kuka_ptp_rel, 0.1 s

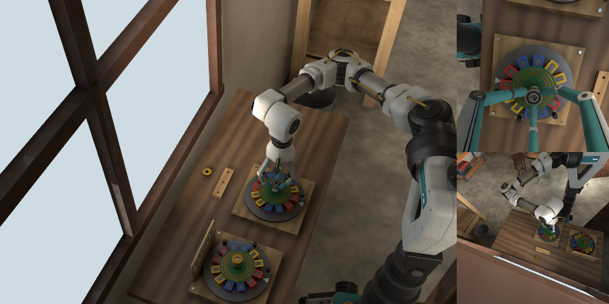R joints 66 55 -64 118 -101 101 -89, 413 -188 98, 0 0 -100, 85 -53 0, 26, tips 0 -18 199, 16 11 199, -17 10 199. Torso joints 357. Base. Camera 386 757 1386, 12 -63 -77, -98 -18 0

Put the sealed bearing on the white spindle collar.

PTP_REL {A1 -0.21, A2 0.03, A3 -0.09, A4 0.02, A5 -0.21, A6 -0.20, A7 -0.02}
GRIP(10.5)
